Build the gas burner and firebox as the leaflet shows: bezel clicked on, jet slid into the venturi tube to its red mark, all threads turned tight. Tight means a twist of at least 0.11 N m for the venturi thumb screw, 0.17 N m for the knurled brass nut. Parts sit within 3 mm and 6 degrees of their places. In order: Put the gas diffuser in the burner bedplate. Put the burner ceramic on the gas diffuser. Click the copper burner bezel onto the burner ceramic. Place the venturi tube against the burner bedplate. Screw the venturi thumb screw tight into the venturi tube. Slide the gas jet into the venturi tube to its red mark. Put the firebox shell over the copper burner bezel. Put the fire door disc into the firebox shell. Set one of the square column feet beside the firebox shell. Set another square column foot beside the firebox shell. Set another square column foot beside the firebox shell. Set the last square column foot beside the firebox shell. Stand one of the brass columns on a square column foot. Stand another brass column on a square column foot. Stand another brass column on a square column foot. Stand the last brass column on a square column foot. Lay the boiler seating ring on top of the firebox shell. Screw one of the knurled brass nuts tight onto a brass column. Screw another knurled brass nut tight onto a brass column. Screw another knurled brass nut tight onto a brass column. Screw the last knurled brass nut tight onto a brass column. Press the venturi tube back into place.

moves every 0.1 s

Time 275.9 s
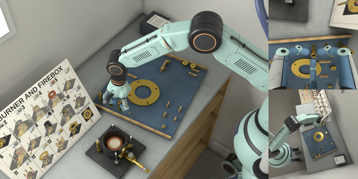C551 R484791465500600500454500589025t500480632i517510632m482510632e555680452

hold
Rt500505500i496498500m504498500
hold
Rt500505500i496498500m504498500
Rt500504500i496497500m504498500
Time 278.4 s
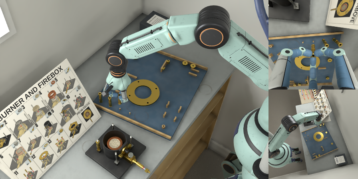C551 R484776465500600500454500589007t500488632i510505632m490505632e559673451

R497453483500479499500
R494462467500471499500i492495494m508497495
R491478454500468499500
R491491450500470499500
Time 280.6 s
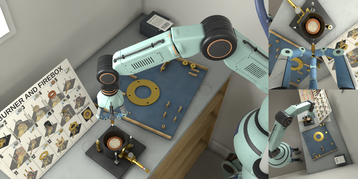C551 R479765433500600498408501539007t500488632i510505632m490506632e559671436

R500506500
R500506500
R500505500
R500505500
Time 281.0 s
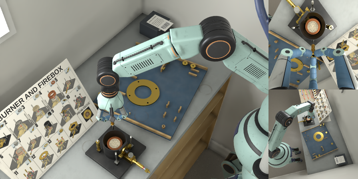C551 R478767433500600498408501540007t500488632i510505632m490506632e558671436

R501506500
R501506500
R500505500
R499505500
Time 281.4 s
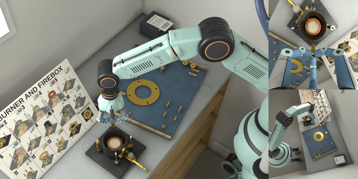C551 R479770433500600498408501540007t500488632i510505632m490506632e558672436

R499505500
R500504500
hold
hold
hold
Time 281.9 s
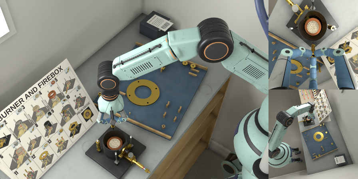C551 R479772433500600498408501540007t500488632i510505632m490506632e557673436

R500506500
R500513500
R500516500
R500517500
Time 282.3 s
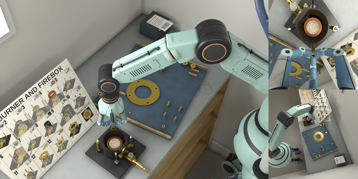C551 R479776433500600498408501540007t500488632i510505632m490506632e556675436

R500518500
R500518500
R500514500
R500509500
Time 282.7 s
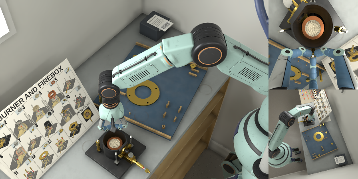C551 R479783433501600498408501540007t500488632i510505632m490506632e553678436

R501504500
Rt500504498i494496496m505498497
R500500500t500501499i498499498m502499499
Rt500499500i501500500m499500500
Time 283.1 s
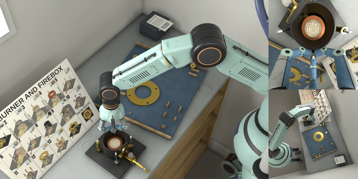C551 R479785433500600498408501540008t500488632i511505632m490506632e553678436

Rt500497500i502502500m497501500
Rt500496500i503502500m496502500
hold
Rt500498500i503502500
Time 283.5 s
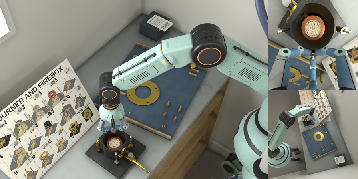C551 R479785433500600498408501540016t500484632i513507632m486508632e553678436

Rt500499500m499501500
Rt500499500
hold
hold
R500493500
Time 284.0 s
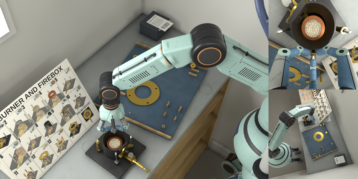C551 R479785433500600498408501540019t500483632i515509632m485508632e553678436

R500485500t500497500i502502500m497502500
R500476502
R499470507500501500500i502501500
R497476525500503500500
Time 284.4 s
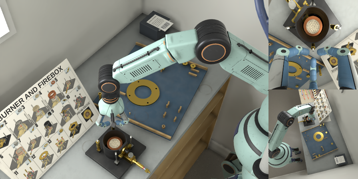C551 R479775434500600498408501540024t500480632i517510632m483510632e556674437

R494487544500506500500
R493495555501507500500
R493500555502507499500
R494504550502507500500
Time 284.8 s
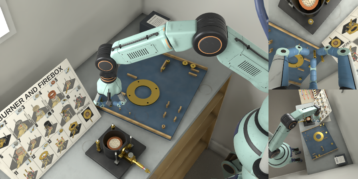C551 R476771456500600499413501549025t500480632i518510632m482510632e555677446

R495508543501506500500
R496512532501504500500
R497516521501502500500
R498514511
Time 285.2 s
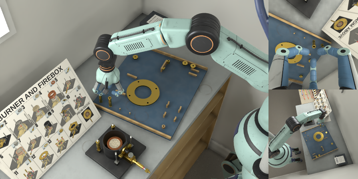C551 R474777470500600500416500554025t500480632i518510632m482510632e553683453

R500510504
R500505501
R500502500
hold
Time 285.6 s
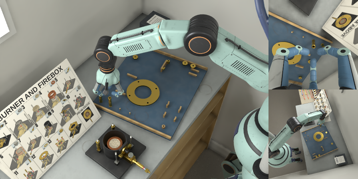C551 R474779472500600500416500554025t500480632i518510632m482510632e552684454

hold
hold
R499507499
R499515499
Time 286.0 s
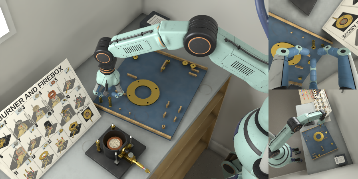C551 R474782471500600500416500554025t500480632i518510632m482510632e552685454

R499521499
R499522500
R500518500
R500511500
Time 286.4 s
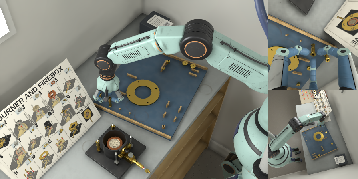C551 R473790471500600500416500554025t500480632i518510632m482510632e549689454

R500506500
hold
hold
Rt500505500i496498500m504498500
hold
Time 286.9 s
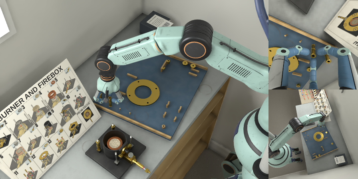C551 R473791471500600500416500554025t500480632i517510632m482510632e549690454

Ri496498500m504498500
Rt500503501i496498500m504498500
Rt500503501i496498500m504498500
Rt500503500i496497500m504498500
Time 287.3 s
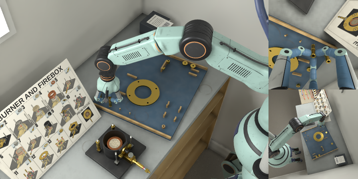C551 R473791471500600500416500554012t500486633i512507633m488507632e549690454

Rt500504500i496497500m504497500
Rt500501499i499499499m501499499
Rt500503497i496498496m504497496
Rt500505495i492496493m507496493
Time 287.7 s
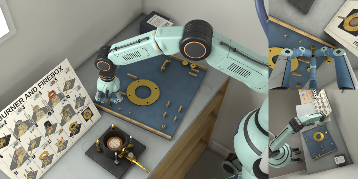C551 R473791471500600500416500554008t500488632i510506632m489506632e549690454

Rt500506496i491495494m508495494
Ri492496495
hold
Rm508496495
hold
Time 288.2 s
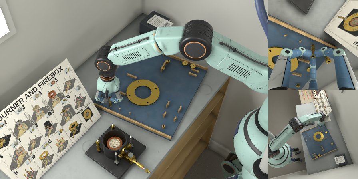C551 R473791471500600500416500554007t500488632i510505632m489506631e549690454

hold
R500498500
R500495500
R500492500
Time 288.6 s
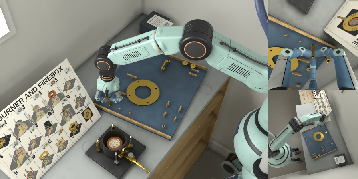C551 R473790471500600500416500554007t500488632i510505632m490506631e549689454

R501490500
R500487500
R500483500
R500474500
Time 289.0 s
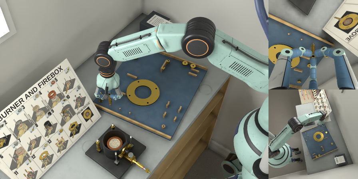C551 R473785471500600500416500554007t500488632i510505632m490506631e551686454

R500465498500499500500
R501455492500493500500
R502452483500487500500
R504460468500482499500
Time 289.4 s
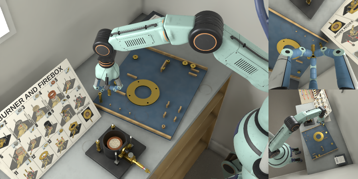C551 R474766467499600500411499545007t500488632i510505632m490506631e555678451

R506470455500478499500
R506481447500476499500
R507488443499476499500
R508495443499476499500
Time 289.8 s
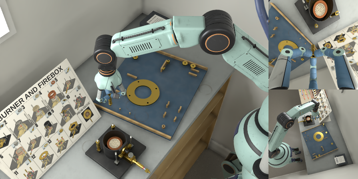C551 R476757448500600501401500516007t500488631i510505632m490506631e560670441

R507498442499475500500
R507501442500477500500
R507502443500479500500
R507504448499482499500
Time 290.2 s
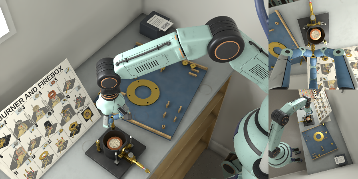C551 R480756420500600501403500476007t500488631i510505632m490506631e562667430

R506507455499485499500
R504509464499492500500
R504511473
R503511484
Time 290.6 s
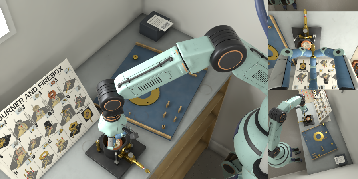C551 R482760403501600500407500463007t500488631i510505632m490506631e561669423

R501510493500500500500
R500505498
hold
R500500500i492497494
